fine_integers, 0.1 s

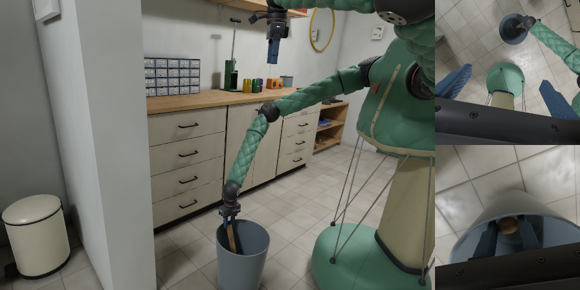R 747 -11 294, 0 0 -100, -78 -63 0, 32. L 631 120 1128, 0 0 -100, 0 -100 0, 110. Camera 756 1096 1132, 6 -94 -33, -100 -8 4
74691,-1073,29360,-28349,13487,15,3232,63078,11979,112818,-31411,-13,42,11000

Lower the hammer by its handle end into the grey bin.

74610,-1250,28743,-28364,13496,4,100,63045,11966,112876,-31406,-5,37,11000
